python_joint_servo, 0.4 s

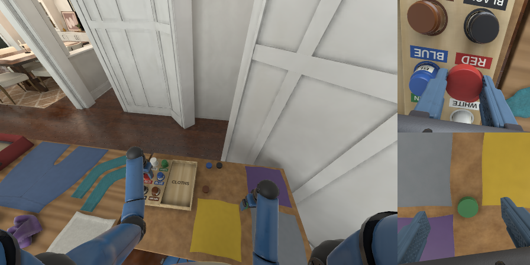R joints 16 -14 128 0 -113 -16, 337 -285 118, 0 0 -100, 0 100 0, 94. L joints 11 17 91 0 -108 -21, 538 302 106, -1 -1 -100, 17 98 -1, 43. Torso joints 725. Base. Camera 133 -3 874, 71 -3 -71, -4 -100 0
right.servo_j([0.280, -0.245, 2.237, 0.004, -1.979, -0.279])
right.gripper.move(0.094)
left.servo_j([0.194, 0.295, 1.589, 0.007, -1.881, -0.367])
left.gripper.move(0.043)
torso.move(0.725)
base.move(0.000, 0.000, 0.000)

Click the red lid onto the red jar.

left.servo_j([0.201, 0.395, 1.439, 0.006, -1.824, -0.376])
left.gripper.move(0.033)
